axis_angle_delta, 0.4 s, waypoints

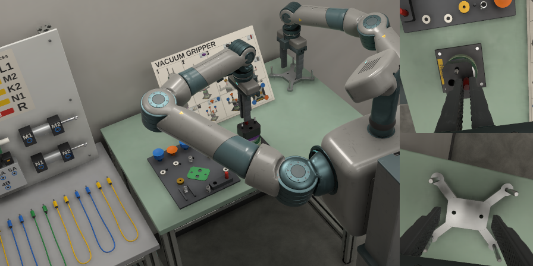R 801 -154 41, 0 0 -100, -99 -16 0, 86. L 529 175 140, 0 0 -100, 100 9 0, 11. Base. Camera -773 725 1355, 71 -21 -67, -37 -92 -11

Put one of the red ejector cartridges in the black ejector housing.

right position: 0.0 0.0 0.0
left position: 0.0 0.1 -2.4; rotation: 0.04 0.97 0.24 0.1; gripper: 0.0
base: 0.0 0.0 0.0
